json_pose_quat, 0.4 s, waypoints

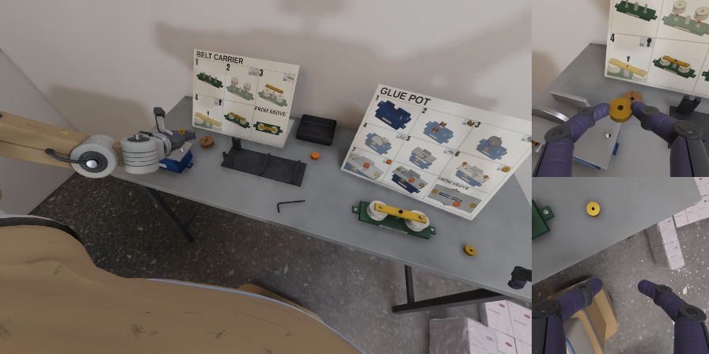R 338 -430 984, 20 -14 -97, -40 -91 5, 39, tips 0 -28 146, 0 28 146. L 446 471 1006, 79 35 -50, 40 -92 -1, 21, tips 0 19 146, 0 -18 146. Base. Head 23 53. Camera 87 29 1439, 56 24 -80, 39 -92 0
{"right": {"position": [0.338, -0.430, 0.984], "rotation": [0.049, 0.971, -0.203, 0.114], "gripper": 0.039, "thumb": [0.000, -0.028, 0.146], "index": [0.000, 0.028, 0.146]}, "left": {"position": [0.446, 0.471, 1.006], "rotation": [0.106, -0.847, -0.176, -0.491], "gripper": 0.021, "thumb": [0.000, 0.019, 0.146], "index": [0.000, -0.018, 0.146]}, "base": [0.000, 0.000, 0.000], "head": [0.399, 0.920]}

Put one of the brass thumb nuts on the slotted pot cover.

{"right": {"position": [0.338, -0.430, 0.985], "rotation": [0.048, 0.971, -0.203, 0.116], "gripper": 0.040, "thumb": [0.000, -0.029, 0.146]}, "left": {"position": [0.445, 0.471, 1.006], "gripper": 0.006, "thumb": [0.000, 0.009, 0.142], "index": [0.000, -0.002, 0.141]}, "base": [0.024, -0.004, 0.081]}
